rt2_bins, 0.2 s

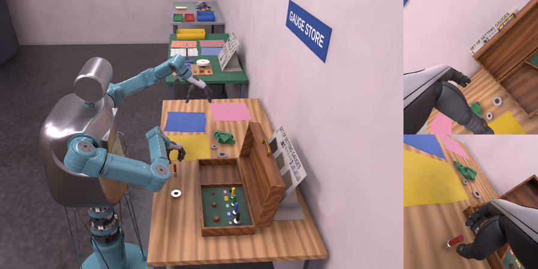R 375 146 109, 0 0 -100, 88 48 0, 40, tips 15 19 124, 24 74 125, 6 74 125. L 507 276 383, 0 0 -100, -100 0 0, 96, tips 15 12 123, 21 -106 124, 4 -106 125. Base. Camera 416 -1245 1143, 6 84 -53, 100 -7 0

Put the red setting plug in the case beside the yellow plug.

0 128 128 121 128 128 128 148 128 128 128 128 128 128 128 128 128 128 128 128 128 128 128 0 128 128 128 128 128 128 128 128 128 128 128 128
